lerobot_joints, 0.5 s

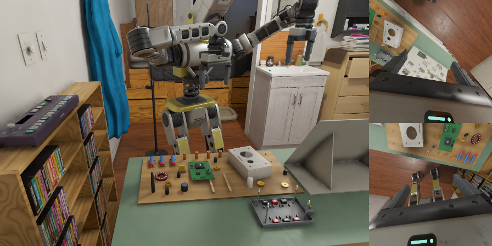R joints 110 41 -85 123 -67 96 -96, 320 -120 327, 0 0 -100, 0 -100 0, 110. L joints 135 40 -114 90 -57 97 -136, 441 213 414, 0 0 -100, 0 100 0, 110. Torso joints 418. Base. Camera 1080 -704 569, -79 46 -40, 50 86 0
{"right_j1.pos": 110.2, "right_j2.pos": 41.0, "right_j3.pos": -85.2, "right_j4.pos": 123.3, "right_j5.pos": -67.2, "right_j6.pos": 96.3, "right_j7.pos": -95.7, "right_grip.pos": 100, "left_j1.pos": 135.0, "left_j2.pos": 40.0, "left_j3.pos": -114.4, "left_j4.pos": 89.6, "left_j5.pos": -57.0, "left_j6.pos": 97.3, "left_j7.pos": -135.6, "left_grip.pos": 100, "t1.pos": 418.4, "forward.pos": 0.0, "left.pos": 0.0, "turn_left.pos": 0.0}

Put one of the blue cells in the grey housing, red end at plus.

{"right_j1.pos": 110.2, "right_j2.pos": 40.9, "right_j3.pos": -85.2, "right_j4.pos": 123.2, "right_j5.pos": -67.2, "right_j6.pos": 96.3, "right_j7.pos": -95.7, "right_grip.pos": 100, "left_j1.pos": 135.0, "left_j2.pos": 40.1, "left_j3.pos": -114.4, "left_j4.pos": 89.7, "left_j5.pos": -57.0, "left_j6.pos": 97.2, "left_j7.pos": -135.6, "left_grip.pos": 100, "t1.pos": 418.4, "forward.pos": 7.1, "left.pos": -1.0, "turn_left.pos": -18.7}
